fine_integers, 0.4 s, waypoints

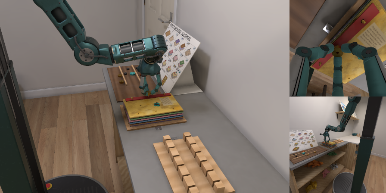R 475 24 88, -1 -1 -100, 20 -98 1, 18, tips 0 -17 151, 14 8 151, -16 9 152. Base. Camera 212 -948 630, 21 84 -49, 97 -25 0
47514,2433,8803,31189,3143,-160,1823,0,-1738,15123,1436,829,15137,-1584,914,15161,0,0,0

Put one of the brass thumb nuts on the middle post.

47514,2433,7803,31231,3101,-58,418,0,-753,14642,47,35,14350,-91,19,14271,0,1,-1
